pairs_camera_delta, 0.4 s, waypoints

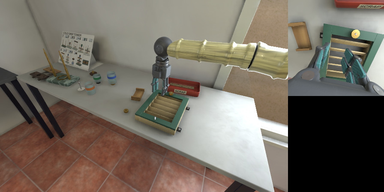R 87 -36 724, 0 80 60, 81 35 -47, 45. Base. Camera 498, 0 -81 -59

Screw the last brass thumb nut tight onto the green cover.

position x=-54 y=+14 z=-17 rotation rx=+0.1 ry=-39.0 rz=-28.9 | base forward=+0 left=+0 turn_left=+0.0
